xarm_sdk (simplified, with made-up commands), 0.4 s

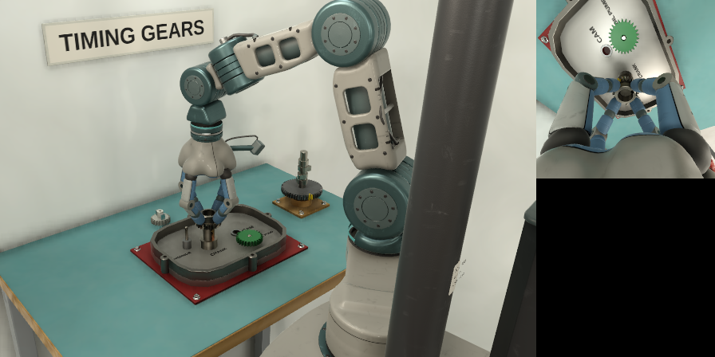R 481 -73 99, 1 0 -100, -9 100 0, 30, tips 0 -25 157, 25 0 157, 0 24 157, -25 0 158. Base. Camera -212 579 616, 58 -70 -42, -76 -65 3
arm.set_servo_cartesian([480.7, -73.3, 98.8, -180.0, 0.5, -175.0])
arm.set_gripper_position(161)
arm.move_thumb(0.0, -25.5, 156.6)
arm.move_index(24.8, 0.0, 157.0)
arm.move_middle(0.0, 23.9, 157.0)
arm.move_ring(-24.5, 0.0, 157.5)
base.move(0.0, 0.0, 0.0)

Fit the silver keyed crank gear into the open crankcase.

arm.set_servo_cartesian([480.2, -72.8, 88.8, -180.0, 0.5, -175.0])
arm.set_gripper_position(83)
arm.move_thumb(0.0, -14.8, 151.8)
arm.move_index(7.1, 0.0, 148.3)
arm.move_middle(0.0, 7.1, 149.1)
arm.move_ring(-5.7, 0.0, 148.5)
base.move(0.1, 0.0, 0.0)
